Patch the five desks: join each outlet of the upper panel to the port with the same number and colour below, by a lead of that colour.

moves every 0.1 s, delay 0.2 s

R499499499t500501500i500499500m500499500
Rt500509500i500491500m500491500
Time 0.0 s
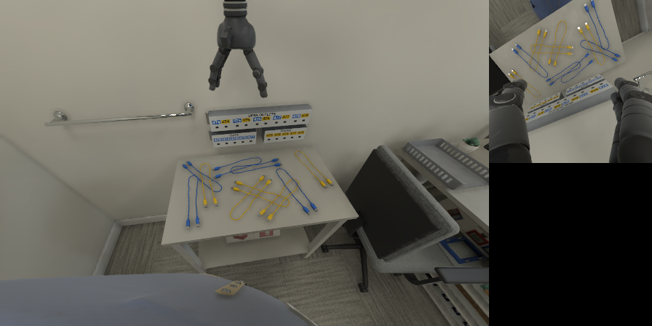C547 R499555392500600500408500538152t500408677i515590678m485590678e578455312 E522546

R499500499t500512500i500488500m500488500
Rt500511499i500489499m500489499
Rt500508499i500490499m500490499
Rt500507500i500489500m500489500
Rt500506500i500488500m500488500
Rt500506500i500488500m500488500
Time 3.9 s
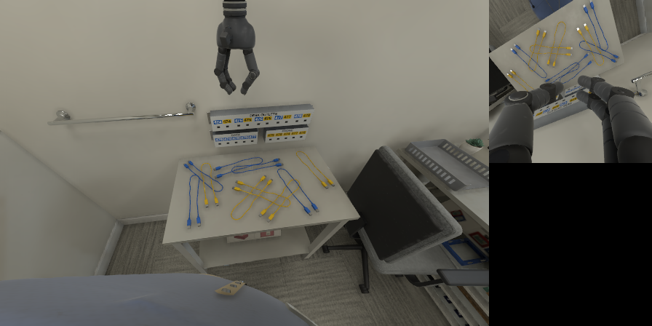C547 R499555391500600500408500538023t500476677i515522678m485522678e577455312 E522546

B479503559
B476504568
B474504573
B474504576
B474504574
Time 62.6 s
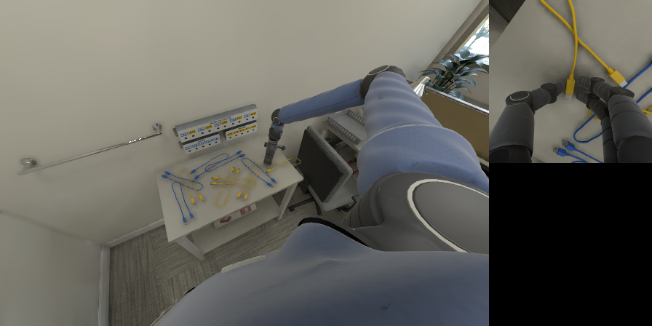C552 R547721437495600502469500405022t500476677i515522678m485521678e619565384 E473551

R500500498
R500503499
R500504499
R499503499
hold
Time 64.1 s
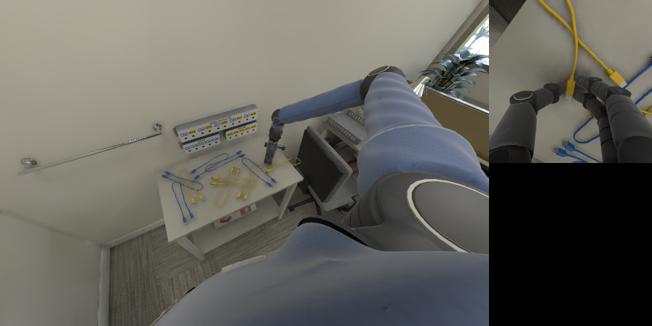C552 R547721437496600502469500405012t500482677i515518678m485515679e619566385 E473551

hold
Rt500508497
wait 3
Rt500504499i500497500m500497499
Rt500499500i500499500m500499500
Rt500498500i500502500m500502500
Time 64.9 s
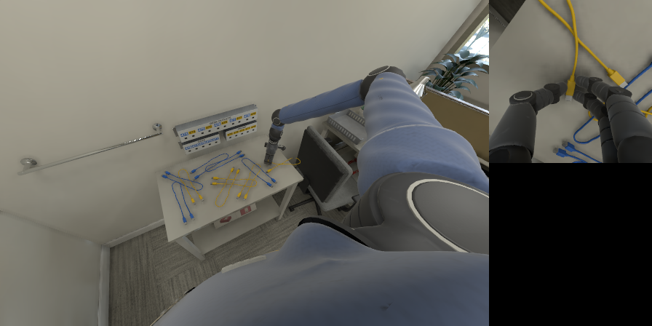C552 R547722437495600502469500405010t500483676i515517677m485515678e619566385 E473551

Rt500497500i500503500m500503500
Rt500496500i500505500m500504500
Ri500505501m500504500
Rt500495501i500505501m500504500
Rt500495501i500506501
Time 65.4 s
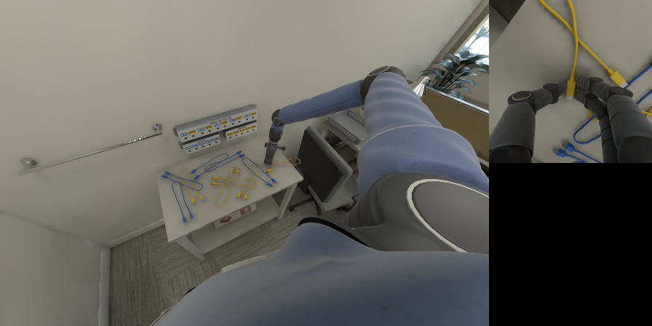C552 R547722437495600502469500405014t500481675i515519676m485517678e619566385 E473551

Rt500495501m500503500
Ri500506501m500501500
R500497498t500496501
R500491498m500499500
R500484499i500501501m500501500e503492499
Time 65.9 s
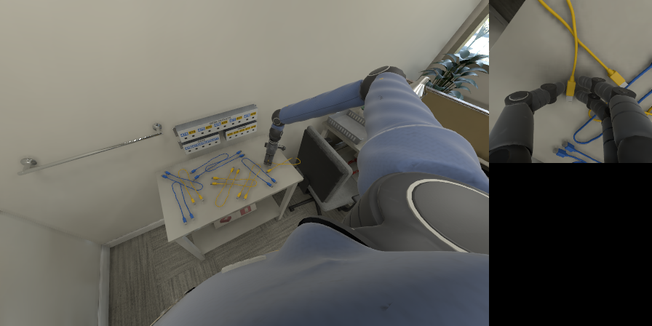C552 R547722437495600502469500405022t500478676i515523677m485521678e619566384 E473551

R500479499501500502500t500501500m500499500e508491497
R500478498501500503500t500506499i500496500m500497499e511491495
R500480497501500503500t500500501i500501500m500501500
R499483499t500499500i500498500
R500492499500500501500
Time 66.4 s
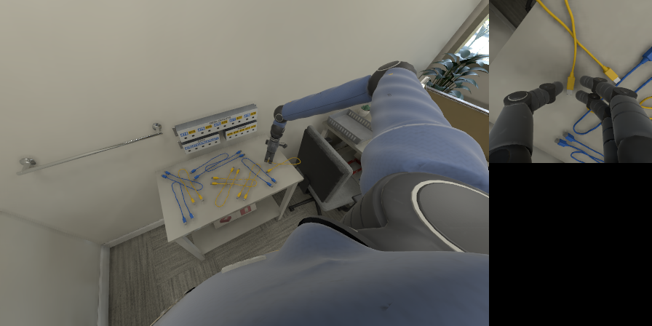C552 R548713437492600503469500405021t500478676i515524678m485520678e625560382 E473551

Rt500499500i500498500
hold
Rm500501500
R500503498500499501500t500501500m500499500
R499512498501499502500t500504499i500497499m500497499
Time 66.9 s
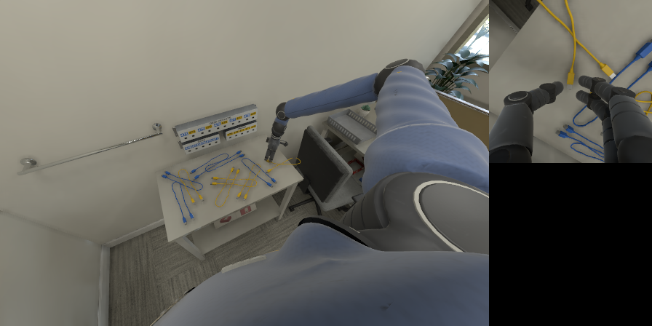C552 R547711437491600503469500405024t500476676i515523678m485522678e626560381 E473551

R500518498502499502500t500501500i500499500m500499500
R499518498502499502500t500504499i500497499m500497499
R499515498t500500501i500501500m500501500
R500513498t500503499i500498500m500498500
R500509499t500500501i500501500m500501500
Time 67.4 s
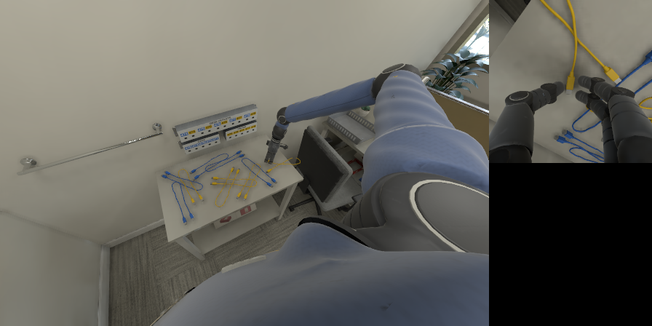C552 R547718437488599504471501404019t500479676i515521677m485520677e625564381 E473551

Rt500504499i500498500m500498500
Rt500498501i500500502m500501501
hold
hold
R500502499t500499500i500501502
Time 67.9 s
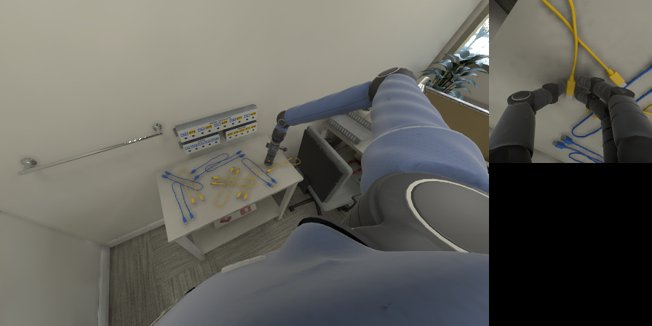C552 R547721437488599504471501404017t500480676i515520677m485520678e625565382 E473551

Rt500505500i500497501m500495500
hold
Rt500505500i500497501m500494500
Rt500505500i500496501m500494500
Rt500500499m500499500
Rt500503499i500499500m500498499
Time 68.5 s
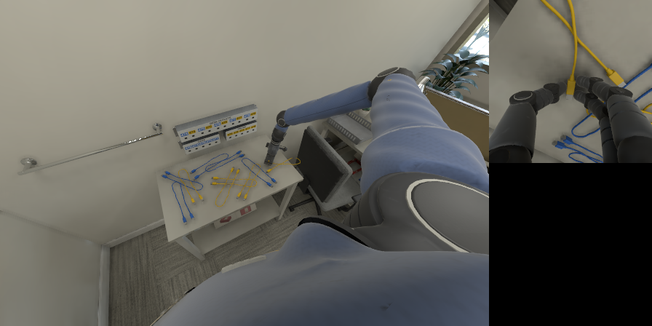C551 R547721437488599504471500404012t500482677i515519678m485516679e624565382 E473551

Rt500506497i500497499m500495497
Rt500510496i500495498m500493497
Rm500492497
hold
hold
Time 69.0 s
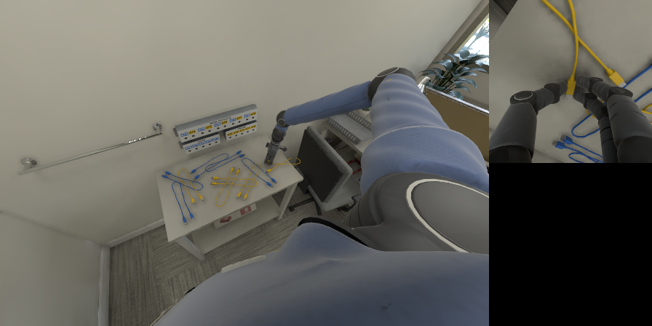C552 R547721437488599504471500404010t500484676i515518677m485515678e624566382 E473551

hold
R501496499t500513495i500491498m500489496
R501490499t500516493i500488496m500486494
R500482498t500514494i500489496m500488495
R498475499t500511495i500492497m500490496e505488498
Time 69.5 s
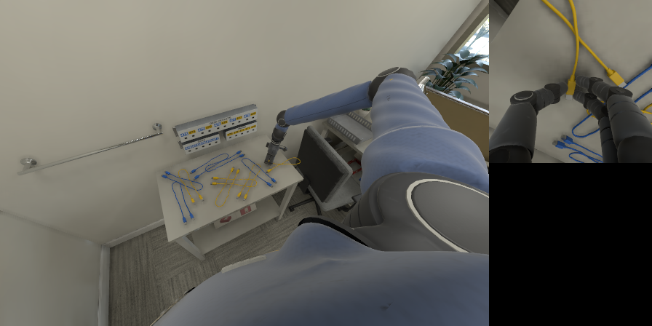C552 R547720437488599504471501404009t500484676i515518677m485515678e625565381 E473551

R494469504501501500500t500511496
R488466509500504500500
R479467519498514499500
R470469528497523497500t500512495i500491497
R463470534497528497500t500514494i500490497m500488496e457496524
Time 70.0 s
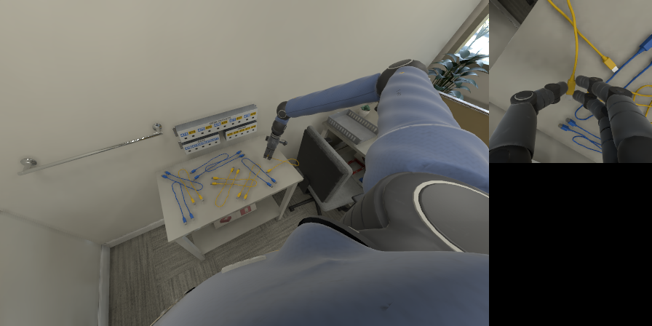C552 R543705441488599506462501407009t500484676i515518677m485515678e625559382 E473551

R461470536497528497500t500516493i500489496m500487495e452494524
R464472534497528498500i500488496m500486495
R467475532497528498500t500516493
R474484526498520499500
R478489524499510499500
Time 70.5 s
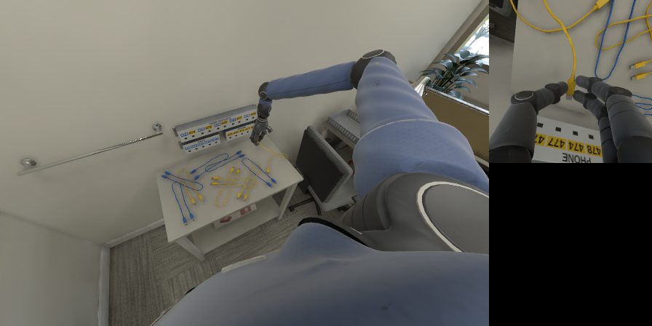C552 R525692459494600504422498438009t500484676i515518677m485515678e604557392 E473551

R484500521
R486507520t500511495i500492497m500490496
R490509517501501500500t500512495i500491497e473507507
R492505514e479507505
R496500507501500500500t500514494i500490496m500488495e486506504
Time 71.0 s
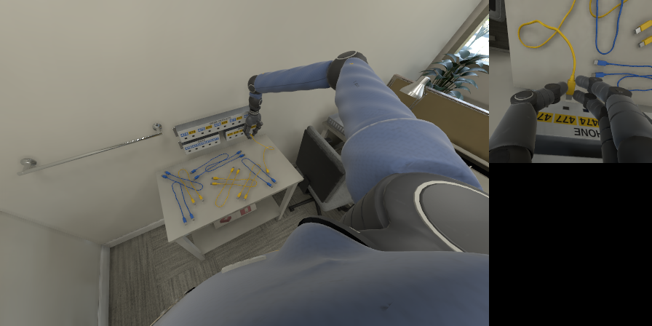C552 R516692471495600502416497446009t500484676i515518677m485515678e589559396 E473551

R499499501t500512495i500491497m500489496
Rt500511495i500492497m500490496
hold
hold
R499498500
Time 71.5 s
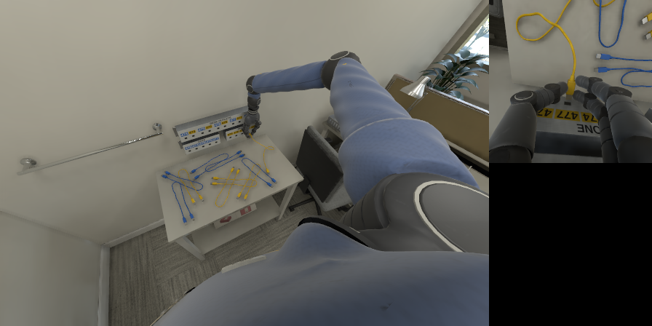C552 R515693473495600503416498446009t500484676i515518677m485515678e586559397 E473551

R498498502500500501500
R497498503
R497498504
R497498505
R497498505500499500500
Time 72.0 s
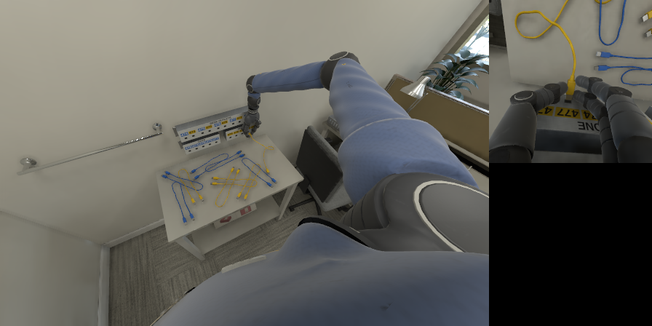C552 R514693474494600503416497446009t500484676i515518677m485515678e586560397 E473551

R496498504
R497498505500498500500t500512496i500491497
R497498505t500514494i500490496m500488495
Rt500515494i500488496m500487495
Rt500516493i500487495m500486494
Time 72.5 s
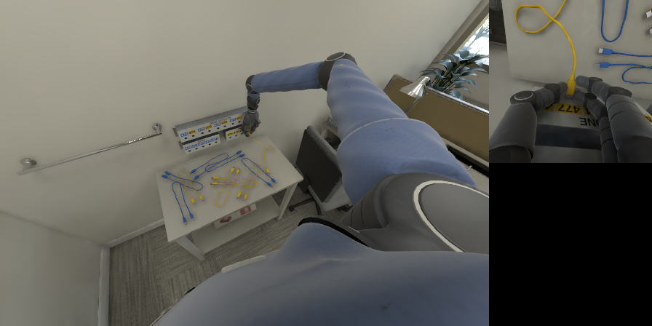C552 R513693477493600504417497444009t500484676i515518677m485515678e583560398 E473551

Rt500517493i500489496
Rt500518492i500488496
R497497503497501498500i500487495m500485494
R497496504496501498500
R496497505496499498500
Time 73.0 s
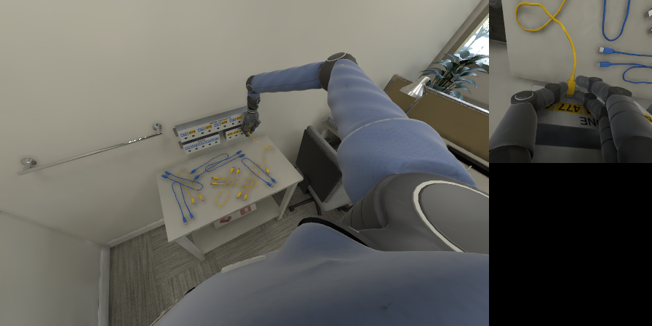C552 R513693478493600505417497444009t500485676i515518677m485515678e584560398 E473551

R496498506496498498500
R496498507496498498500
R496497507
R496497507
hold
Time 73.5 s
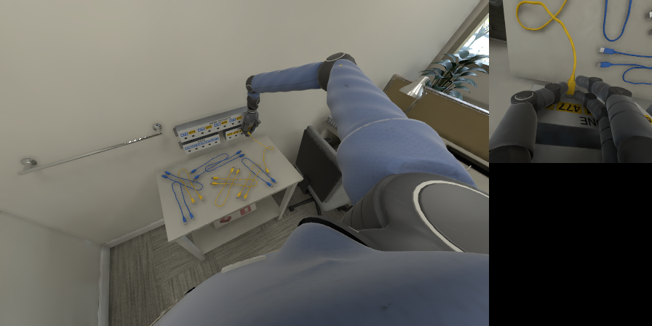C551 R513693478493600505418497442009t500485676i515518677m485515678e583561399 E473551

hold
R496497507495499498500t500514494i500490497m500488496
Rt500505498i500497499m500496499
Rt500499500i500501500m500501500
Rt500498500i500502500m500502500
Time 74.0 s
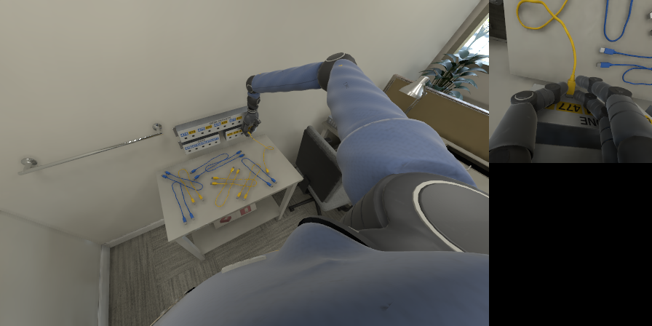C551 R513693478493600505419497441009t500484676i515518677m485515678e583561399 E473551

Rt500497500i500502500m500503500
Ri500502500
hold
Rm500503501
R495497505i500498500
R497498502i500497500m500503501
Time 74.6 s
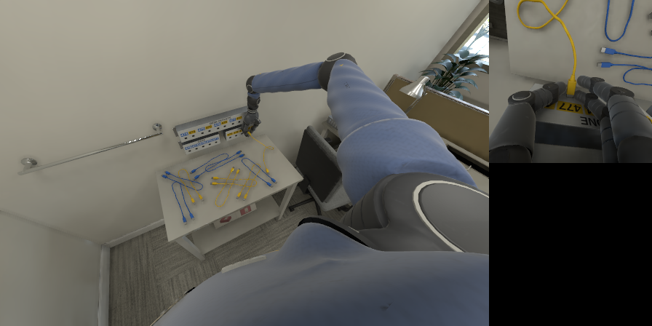C551 R513693479493600506419498441015t500481676i515521678m485517678e583561398 E473551

R499498499495500498500m500504501
R501499496497496497500
R502500493500491497500
R503500490503488497500m500503500
R505499489505487498500m500499500
R507499488506486499500
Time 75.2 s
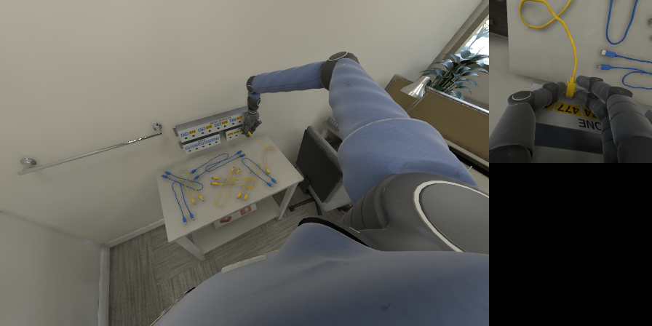C552 R514694476494600506423499436016t500481676i515519678m485520679e586560397 E473551

R507500489507486500500e517497496
R505501490507488501500t500499500m500500499e516497496
R504500491506489501500e515499496
R502499494i500501500m500501500
Rt500499500
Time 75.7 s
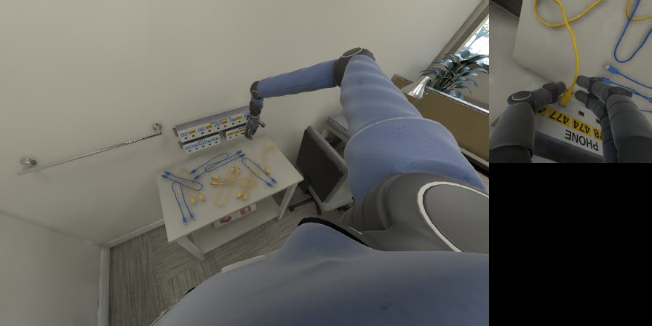C552 R517695472492598517442510419016t500480676i515518678m485519678e597556394 E473551

hold
hold
R501498499t500504500i500497500m500495499
R502498499i500496500m500494499
Rt500504500m500495500
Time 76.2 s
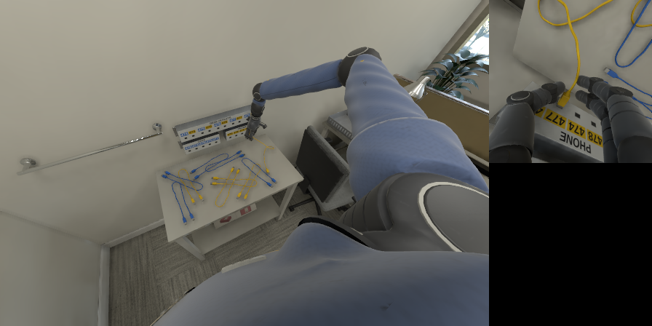C552 R518695471491598519445511417018t500479676i515519678m485520678e599556394 E473551

R500499498500499500500t500504500i500496500m500496500
Rt500504500i500495500m500496500
R499498499t500504500m500495500
R497496499t500504500i500495500m500495500
R495494500t500499500i500495500m500495500
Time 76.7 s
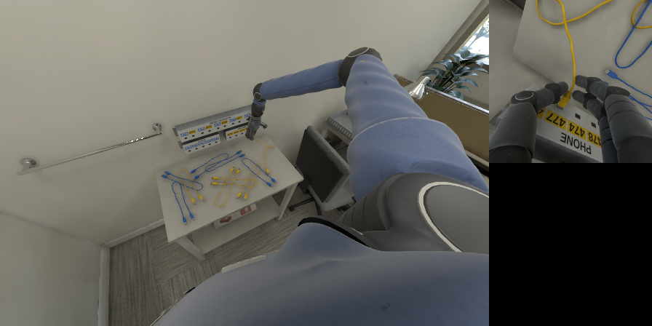C552 R518695471491598518446511417005t500486676i515514678m485513678e599556394 E473551

R494495503t500499500i500494500m500500499
R494497506i500494500m500500499
R494498508i500493499
R493498509i500492499m500499500
R494498508t500515493i500488494m500488495
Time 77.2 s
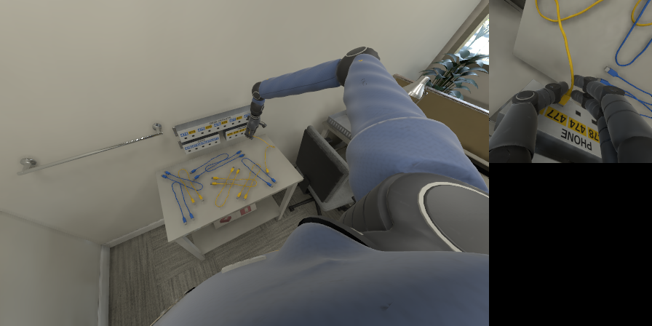C552 R516694473491598518446510417005t500484677i515510679m485513679e596556395 E473551

R495497507t500529485i500478488m500478490
R495497505t500538477i500470482m500469484
Ri500472484
R493498503t500535479i500474485
hold
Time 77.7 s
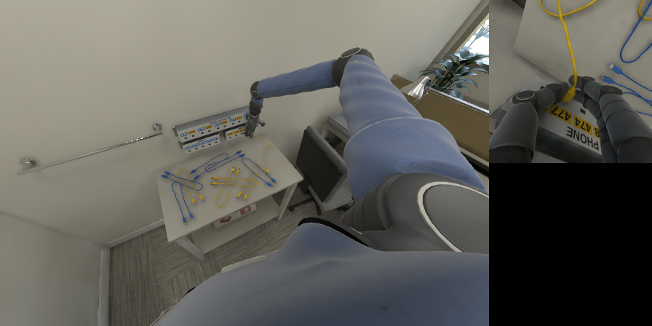C552 R515694476491598518446510417000t500487676i515504677m485514678e593557395 E473551

R493498502
hold
hold
hold
hold
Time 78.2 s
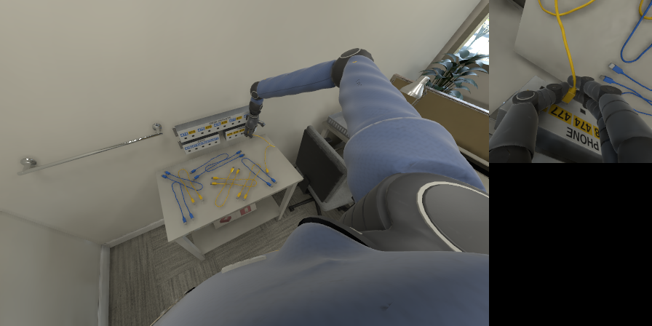C552 R515695476491598518445511417000t500487676i515504676m485514678e593557396 E473551

hold
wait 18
R492498504
R491499505
R491499505
R491500504
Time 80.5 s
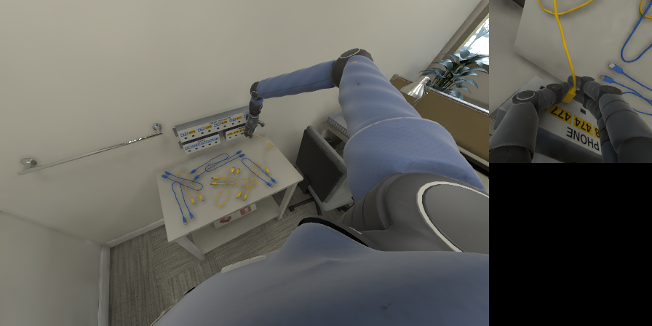C552 R515695476491598519445511417000t500487676i515504676m485514678e593557396 E473551

hold
hold
hold
R492498505
R492497507
R493496507
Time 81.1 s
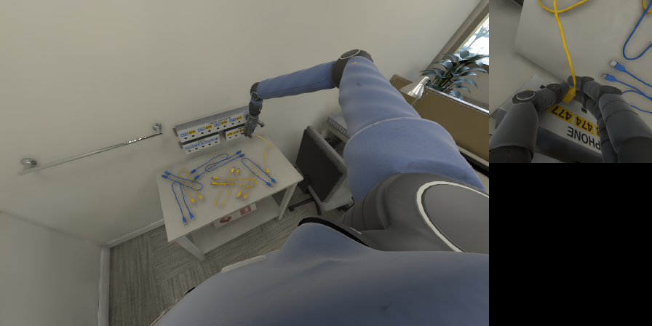C551 R514695477491597520444512418000t500488675i515504676m485514678e593558396 E473551

R493495507
hold
R493495507
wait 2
R496496503t500530482i500479488m500472486
R498496500t500514492i500494495m500486493
R500492497t500495500i500512501m500502499
R501485495t500488501i500518502m500508500
R503476491t500488501i500519502m500509500
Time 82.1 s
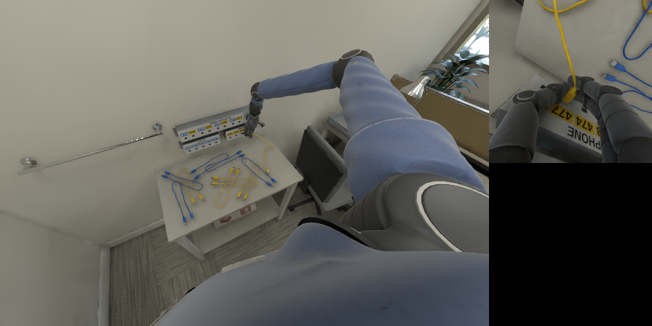C552 R515695476491597520444512418000t500487676i515505676m485515678e595557395 E473551

R504470486t500489501i500514500m500508500
R505472476499501500500t500495500i500508499m500503500
R503479467498505499500t500500501i500501500e513489496
R494491460496515499500t500502500i500497500m500499500
R482501455495526498500i500495500
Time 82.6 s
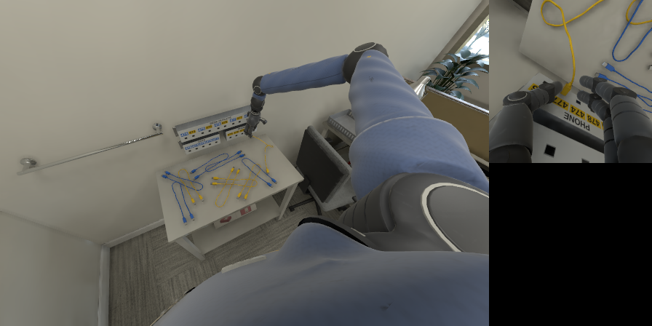C552 R517684468491598519443511418029t500474677i515527678m485524678e604551392 E473551

R476511452494531498500e478512508
R474515452494531499500e476514508
R476519451494530500500e478517507
R477519453494530500500
R477521453494531501500
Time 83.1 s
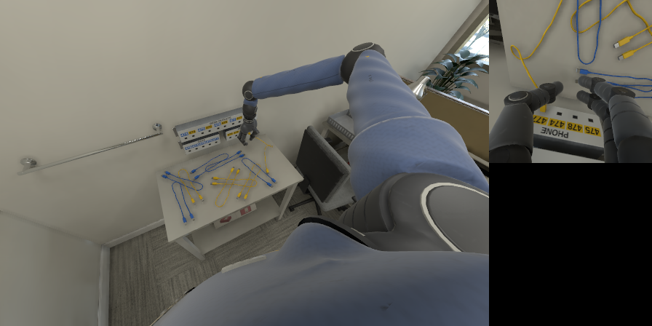C552 R508689445500599513412506453024t500475677i515523678m485523678e597556394 E473551

R477520454494533502500
R480521459494533502500
R483519466495530503500
R487519473497520502500e494519499
R490521479498510501500e494516499
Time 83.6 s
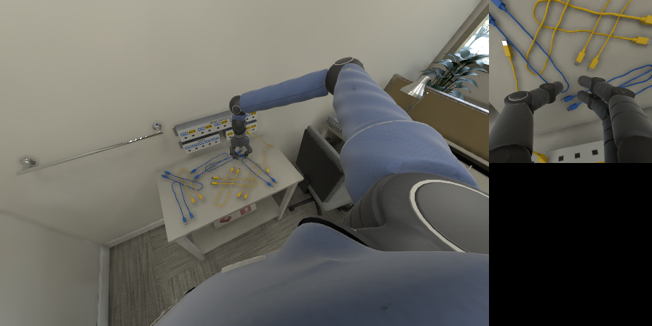C552 R497699422502600502400502508024t500475677i515522678m485523678e590567396 E473551

R493521487499503501500e494515499
R498521493e496513499
R500512497
R499504498
hold
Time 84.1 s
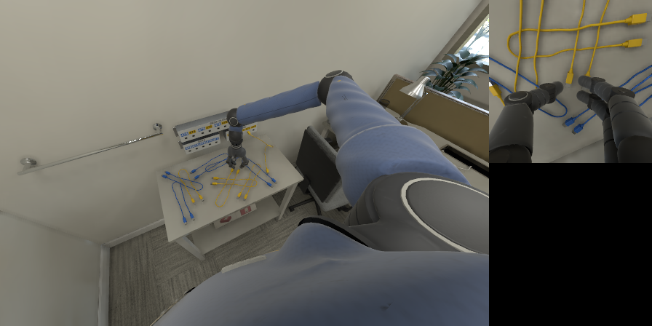C552 R494711415500600500403500522024t500475677i515522678m485523678e587574395 E473551

hold
R500507498499501501500t500503500i500498500m500498500
R499516498498502501500t500503499m500499500
R499519498498502501500t500502500m500498500
R498515498t500503499i500498500
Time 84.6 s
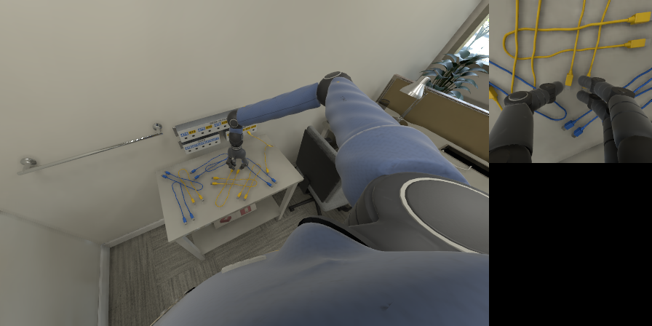C552 R493714414500600499403500523022t500477677i515522678m485522678e587577395 E473551

R500514498499501500500t500500501i500499500
R500511498
R500506498i500501500
Rt500499500m500501501
hold
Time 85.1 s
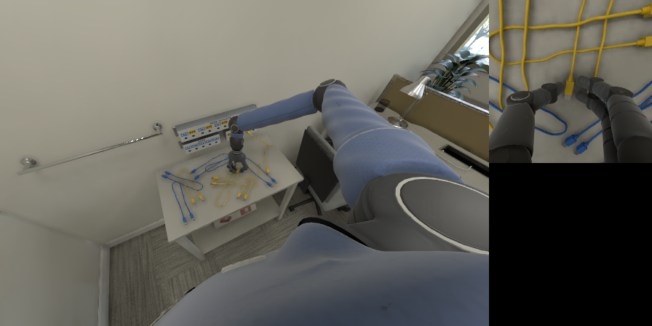C552 R493721414499600496403500525018t500479677i515520678m485520677e585581395 E473551

hold
R500497499t500498500i500501500m500502501
R500493499t500498501m500503501
R500493499
R500495499m500501500
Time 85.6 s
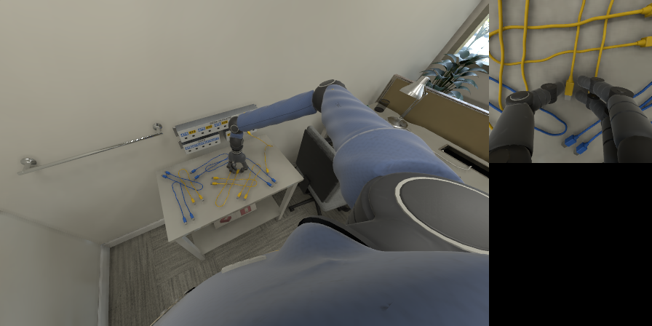C552 R493721414499600497403500525021t500477676i515521678m485521678e585580395 E473551

R500499499
R500501499
R500503499
R500504499
R500503499
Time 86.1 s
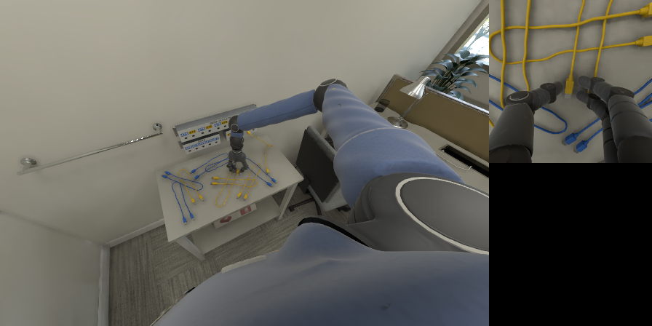C552 R493721414499600496403500525023t500476677i515522678m485522678e585581395 E473551

Rt500501499e497499501
hold
hold
hold
Rt500503500i500496500m500497500
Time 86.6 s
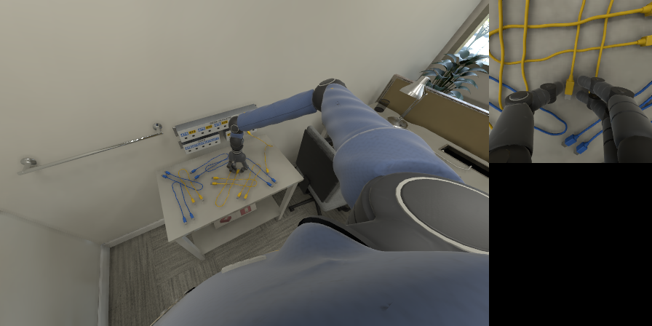C552 R493721414499600497403500525022t500477676i515522678m485521678e585580395 E473551

Rt500504500m500496500
R500501499500500500500i500495500
Rt500504500i500495500m500496500
Ri500495500m500496500
Rt500504501i500499500m500496501
